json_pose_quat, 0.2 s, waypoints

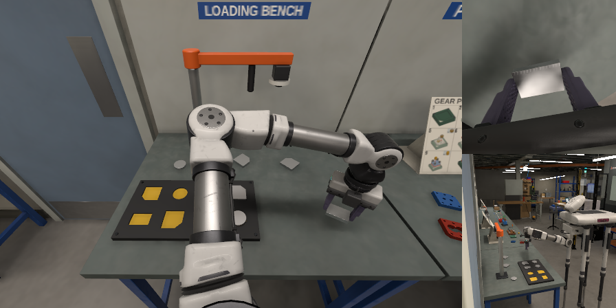R 576 -316 929, 2 1 -100, -52 -86 -2, 59. Base. Head 0 39. Camera 255 0 1400, 78 0 -63, 0 -100 0
{"arm": {"position": [0.576, -0.316, 0.929], "rotation": [0.006, -0.963, 0.268, -0.008], "gripper": 0.059}, "base": [0.000, 0.000, 0.000], "head": [0.001, 0.679]}

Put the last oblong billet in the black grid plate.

{"arm": {"position": [0.576, -0.259, 0.935], "rotation": [0.005, -0.970, 0.243, -0.003], "gripper": 0.049}, "head": [0.003, 0.677]}
